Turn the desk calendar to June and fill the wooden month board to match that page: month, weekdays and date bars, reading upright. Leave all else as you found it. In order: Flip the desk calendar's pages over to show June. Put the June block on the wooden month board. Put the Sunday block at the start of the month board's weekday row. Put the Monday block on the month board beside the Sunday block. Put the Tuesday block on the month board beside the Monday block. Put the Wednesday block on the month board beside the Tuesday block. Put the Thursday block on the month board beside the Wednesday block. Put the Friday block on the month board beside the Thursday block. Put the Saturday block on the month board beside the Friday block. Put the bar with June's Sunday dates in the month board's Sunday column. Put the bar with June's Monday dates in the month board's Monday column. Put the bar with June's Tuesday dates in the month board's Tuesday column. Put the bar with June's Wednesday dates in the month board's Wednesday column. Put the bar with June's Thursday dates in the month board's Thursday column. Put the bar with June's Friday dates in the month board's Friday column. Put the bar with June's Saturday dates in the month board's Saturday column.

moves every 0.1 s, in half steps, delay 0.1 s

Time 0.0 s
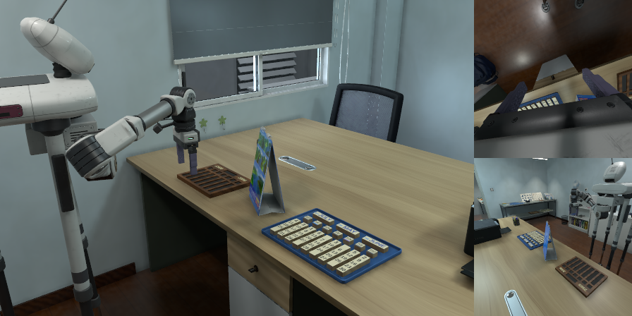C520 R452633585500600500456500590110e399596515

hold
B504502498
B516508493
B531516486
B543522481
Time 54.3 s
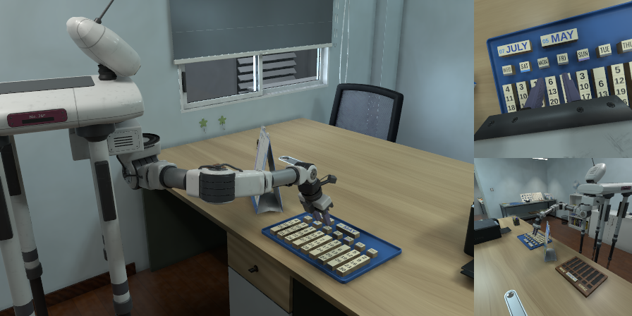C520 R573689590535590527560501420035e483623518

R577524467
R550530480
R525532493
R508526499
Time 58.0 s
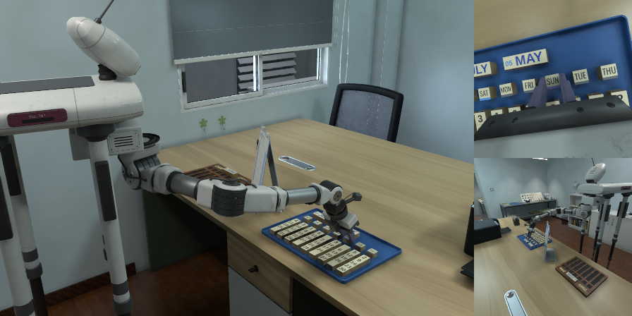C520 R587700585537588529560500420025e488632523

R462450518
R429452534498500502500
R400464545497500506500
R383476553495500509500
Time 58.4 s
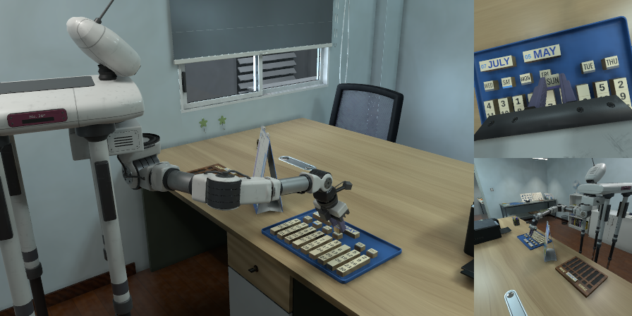C520 R574691590536589527560500420025e483623518

R376484558495500509500
R372490560495500509500
R370494562495500511500
R370498564495500511500
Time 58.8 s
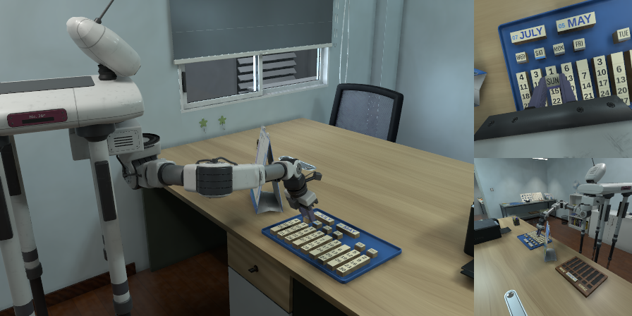C520 R548688601531592524560500420025e479613516

R373498570495500509500
R375498574495500509500
R378498576495500509500
R382500581495500509500
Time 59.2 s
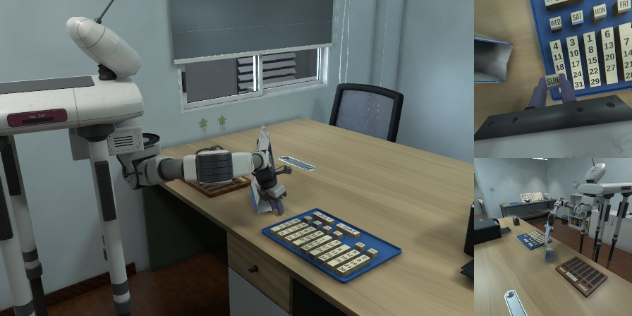C520 R523688615526594520559500420025e481606520

R387500589495500509500
R394500596
R401500603498500504500
R409500610
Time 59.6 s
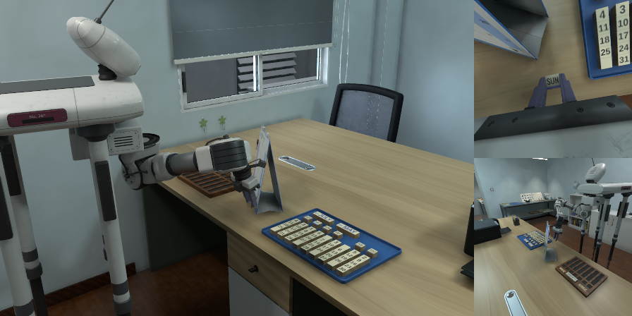C520 R500688633523596517559500419025e492604537

R418500618
R429500624502500498500
R437500628
R444500631504500496500
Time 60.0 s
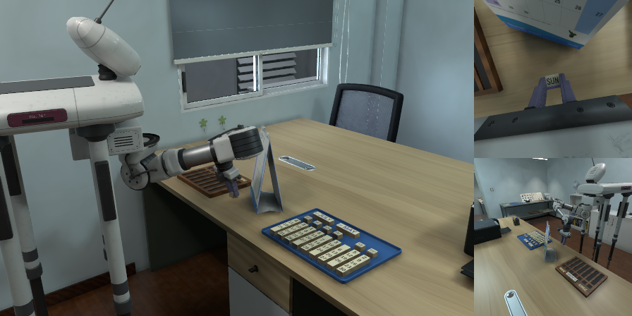C520 R485688658524596517559500419025e502605567

R450500634506500495500
R454500636506500495500
R461500637505500493500
R463500637505500493500
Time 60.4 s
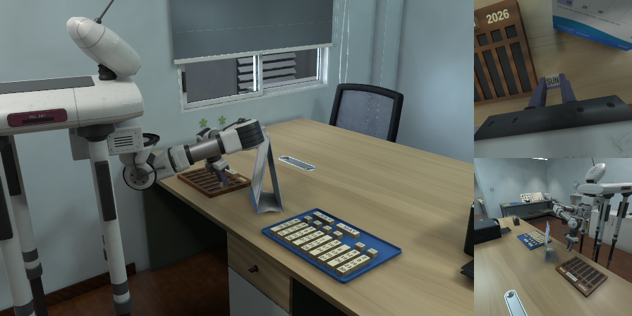C520 R475688685527594520559500419025e502608597

R465500639505500493500
R469500638505500493500
R471498638507500491500
R471498638507500491500
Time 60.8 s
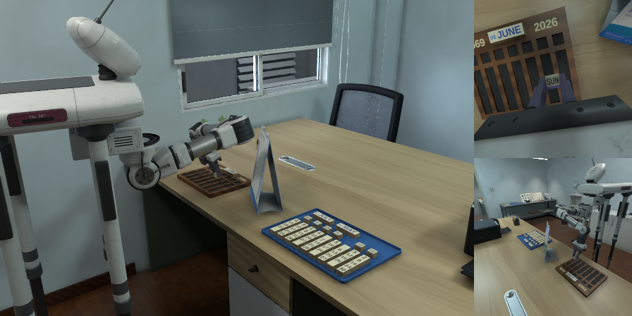C520 R468689713531592522558500419025e493612623

R473498640507500493500
R475500640505500493500
R477498637505500493500
R476498627505498493500
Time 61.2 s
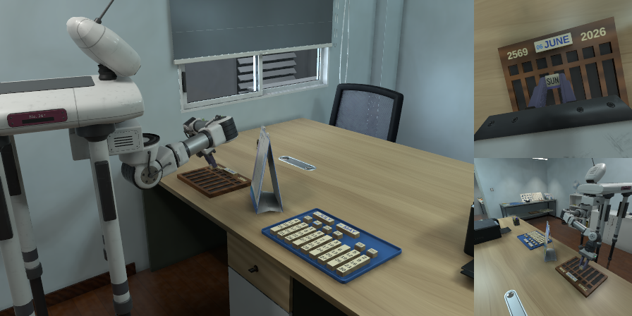C520 R461689741536590525558499419025e477618645

R480498613506498495500
R486504592
R490512572
R496522541502500498500
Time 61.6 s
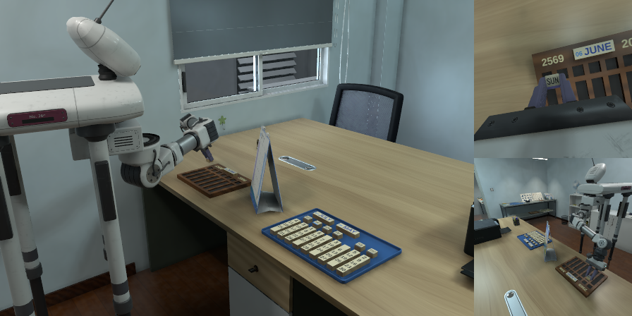C520 R457690761537589527559500419025e459625658

R502526518
R506522503
R502514500
R502508500
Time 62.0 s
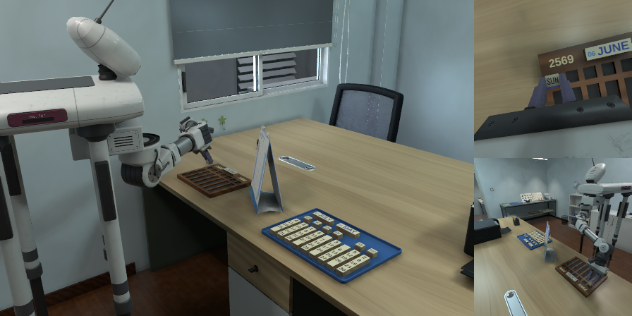C520 R457694763538589527558500419025e456628660

R502506500
R502504500
hold
R500502500
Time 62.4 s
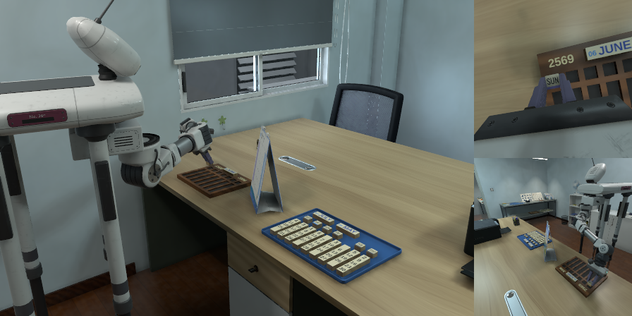C520 R457695763538589527558500419025e456628660

hold
R500502500
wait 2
R502510500
R502520500
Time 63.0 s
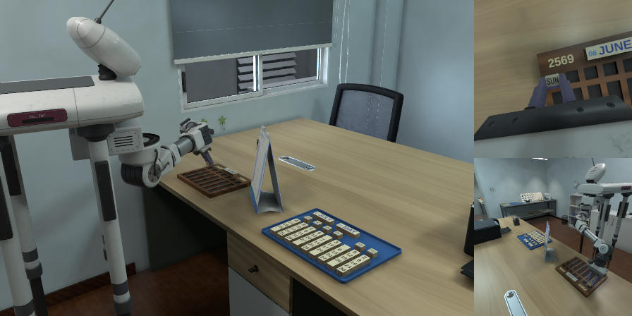C520 R457695763538589527558500419025e456629660

R500522500
R500514500
R500510500
R500510500
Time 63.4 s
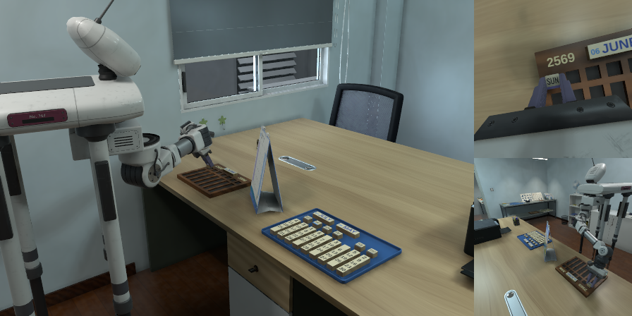C520 R457699763538589527558500419025e456631660

R500510500
R500510500
hold
hold
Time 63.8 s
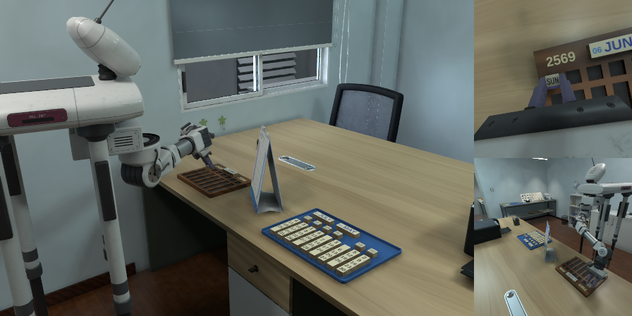C520 R457701763538589527558500419025e456632660

hold
hold
R500502500500500500510
R500502500500500500504
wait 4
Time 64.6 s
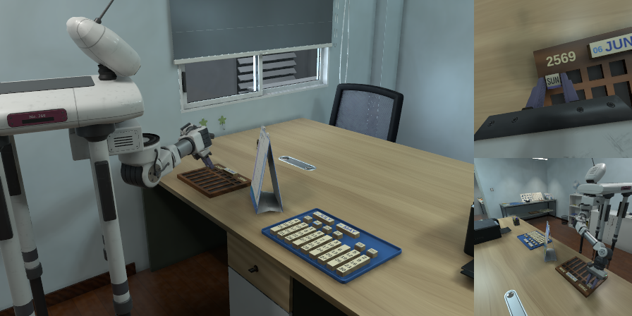C520 R457701763538588527559500419029e456632660

R500498500
R500486500
R502470496
R503458475
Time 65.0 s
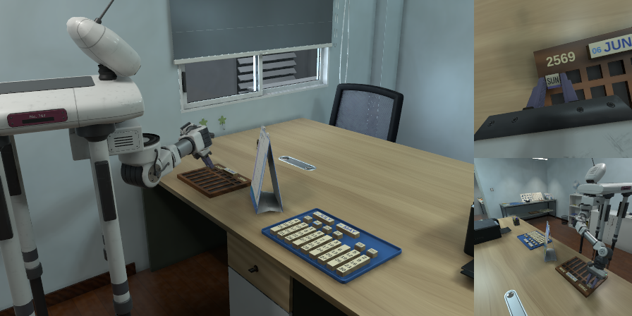C520 R457698762538589527559500419029e457630660

R506458449498500502506
R511464414496500504500
R512474386495500507500e596446423
R515484366493500509500
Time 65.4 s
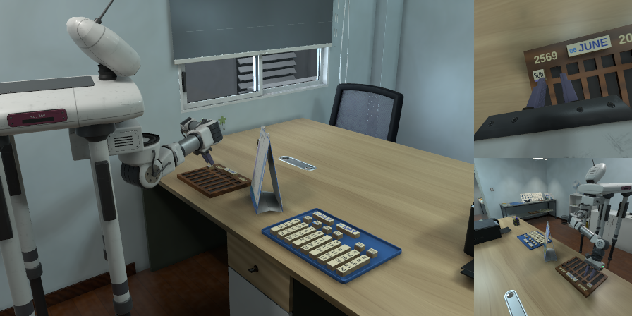C520 R459691747536590526559500419029e472621649

R517492359491500511500
R517496357489500513500
R514496356490500515500
R516496355490500515500
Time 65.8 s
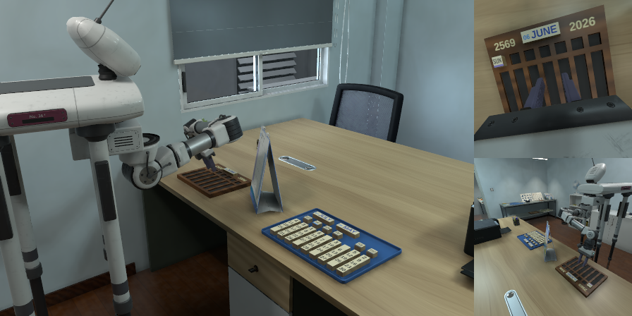C520 R463689718528594521559500419035e490614629

R518498355490500515500
R518500355490500515500
R520500355489500513500
R525500356489500513500
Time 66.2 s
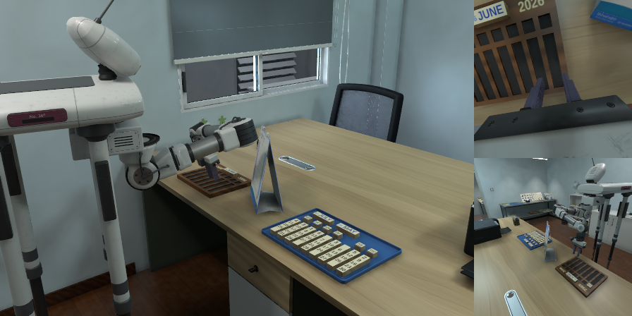C520 R467689689519597515559501419035e501611604

R527500356489500513500
R531500358489500513500
R535500359489500511500
R543500360491500511500
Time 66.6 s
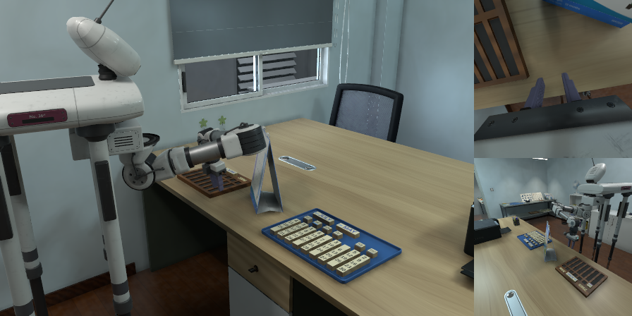C520 R473688661511599509559500419035e504609576

R550500364493500509500
R560500369
R571500376
R586500384
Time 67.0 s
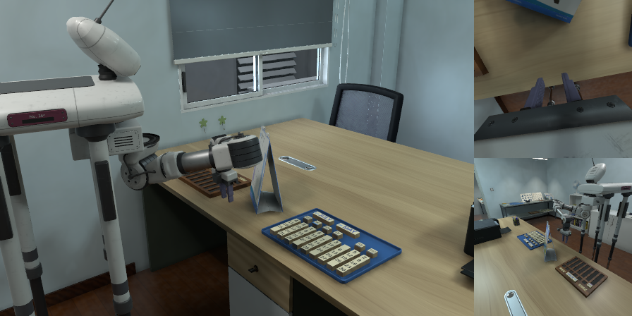C520 R485688634507600506559501419035e497608544

R599500395502500498500
R611500409505500491500
R621502424507500487500
R630502440508500485500
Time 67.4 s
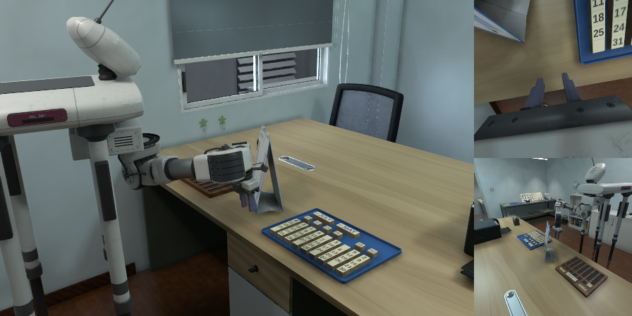C520 R508688616512599510559501419035e485610523

R638502453512500483500
R643500462514500478500
R644500470514500478500
R644502476514500478500
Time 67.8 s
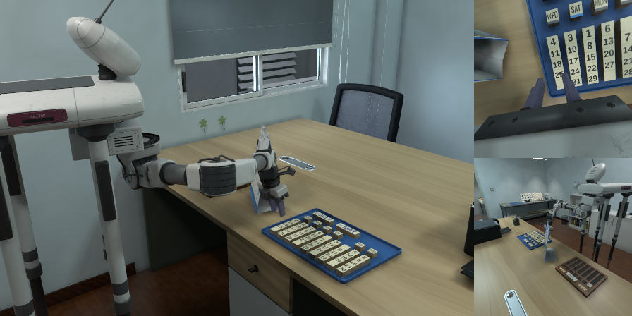C520 R536689608524595519560501420035e482616518

R643504480514500478500
R633506485512500481500
R620508489510500485500
R594518492507500489500
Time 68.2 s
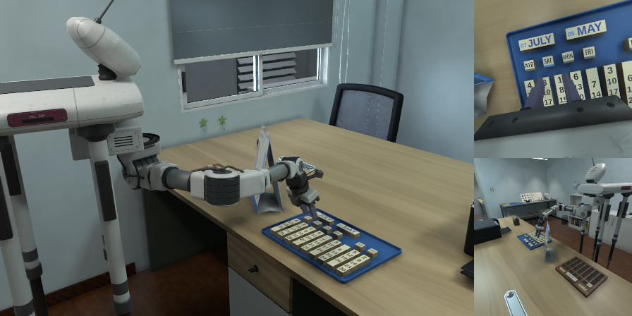C520 R563690605535590527560501420035e485624520

R570526494
R538530500
R514530502
R502520502
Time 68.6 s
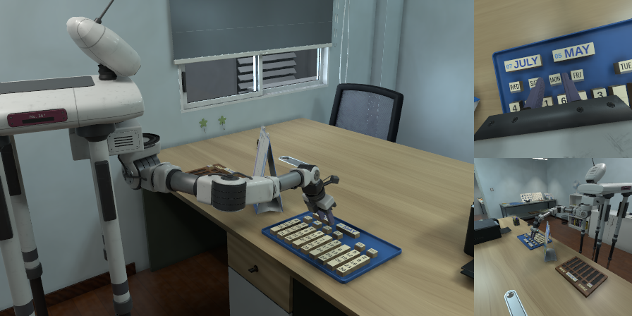C520 R573696604537589528560501420035e488630524

hold
hold
hold
hold
R500510500
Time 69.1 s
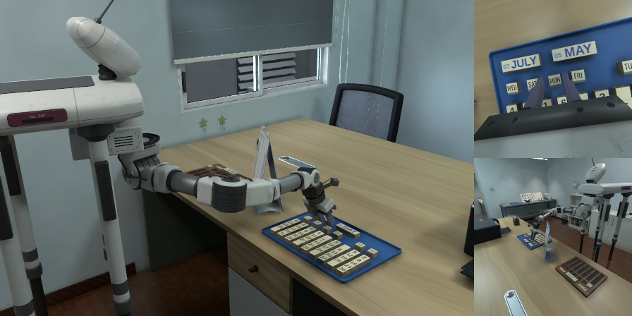C520 R573697605537588528560501420035e489630524

R502522498
R502526498
R500520500
R500514500
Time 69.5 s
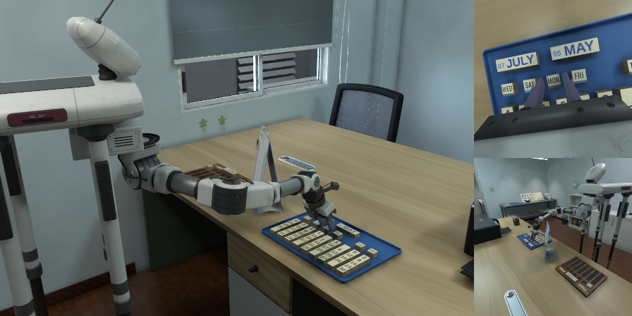C520 R573701604537589528560501420035e489632524

R500512500
R500508500
R500504500
R500502500
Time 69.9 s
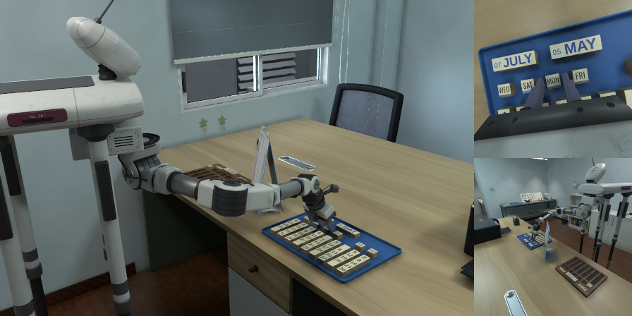C520 R573703604537588528560501420035e489633524

R500502500500500500483
hold
hold
hold
hold
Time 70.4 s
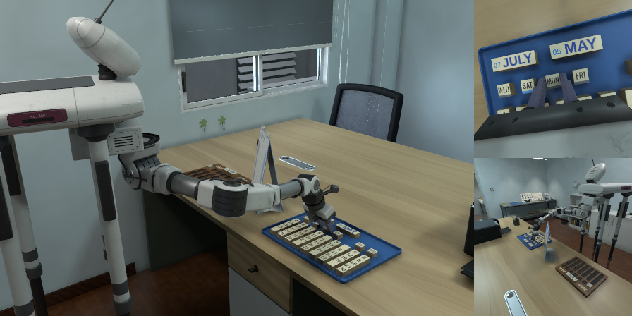C520 R573703604537588528560501420025e489633524

hold
hold
R500500500500500500504
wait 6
R500498500
R500494500
R500486500
R498476500
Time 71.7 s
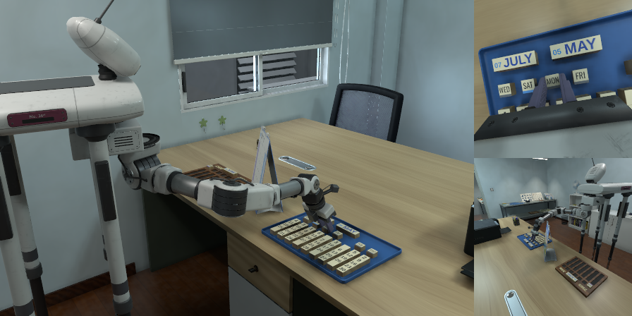C520 R573702604537588528560501420025e489633524

R484458504
R463446510
R428450518496500502500
R396464525495500507500
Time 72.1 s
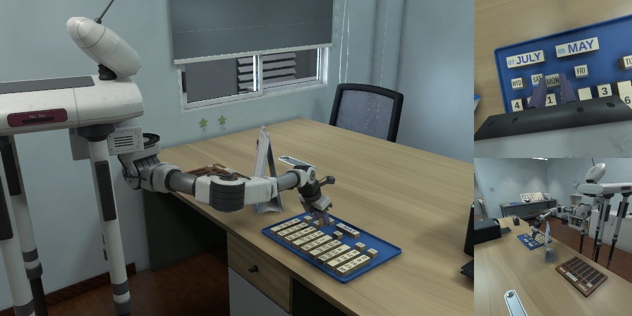C520 R565692606537589528560500420025e486626521

R375476532495500511500
R365484535493500513500
R361492539491500513500
R362496545491500511500
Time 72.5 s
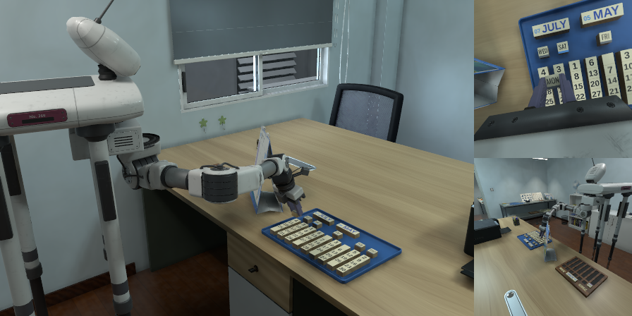C520 R539688612531592523559500420025e482618518

R367500553493500511500
R370500560493500511500
R375500574495500511500
R385500585495500509500
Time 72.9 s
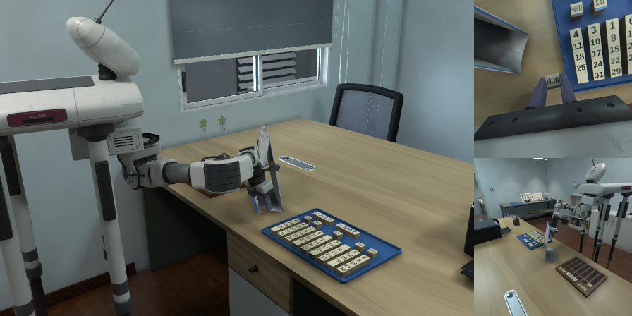C520 R512688623525595518559500419025e487613524

R396500596
R405500607
R416500616
R427500623
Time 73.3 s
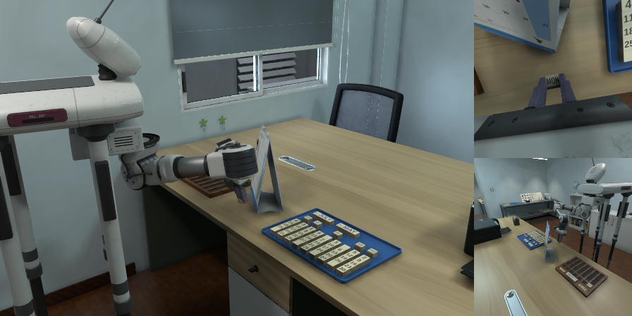C520 R492688644523596517559500419025e500612548

R437500628504500498500
R446500631
R454500634506500495500
R459500637505500493500
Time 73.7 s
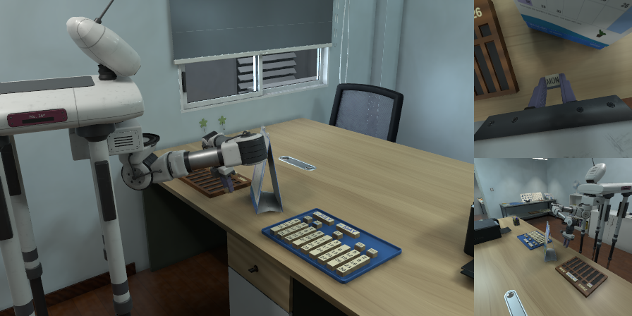C520 R481688670525595518559500419025e506614579

R463500637505500493500
R467500638505500493500
R473500638505500493500
R475500640507500491500
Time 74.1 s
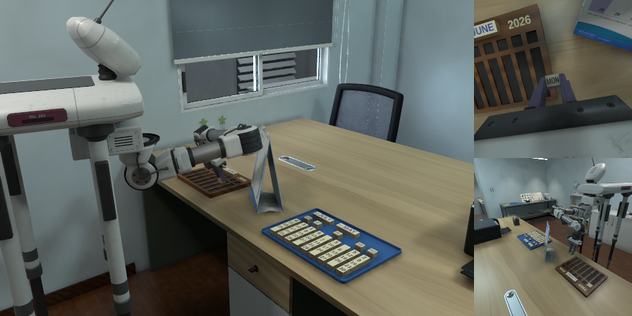C520 R473688698529593521559500419025e501616609

R477498639507500491500
R477498639507500491500
R479498639507500491500
R481500637507500493500
